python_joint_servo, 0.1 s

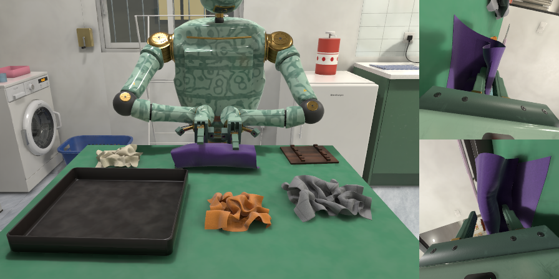R joints 64 23 -105 118 14 -120 50, 477 -44 68, 96 6 -26, -26 -3 -96, 57. L joints 55 25 -97 118 9 -122 47, 478 72 69, 97 5 -24, 24 2 97, 15. Torso joints 282. Base. Camera 1461 57 479, -93 -7 -36, -7 100 -1
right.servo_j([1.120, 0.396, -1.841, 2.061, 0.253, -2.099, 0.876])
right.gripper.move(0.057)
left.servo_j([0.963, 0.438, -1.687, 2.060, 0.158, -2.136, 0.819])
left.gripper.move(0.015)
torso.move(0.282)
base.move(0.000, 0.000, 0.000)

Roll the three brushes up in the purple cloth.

right.servo_j([1.123, 0.408, -1.800, 2.115, 0.368, -2.116, 0.844])
right.gripper.move(0.064)
left.servo_j([0.962, 0.438, -1.690, 2.056, 0.156, -2.133, 0.822])
left.gripper.move(0.009)
torso.move(0.283)
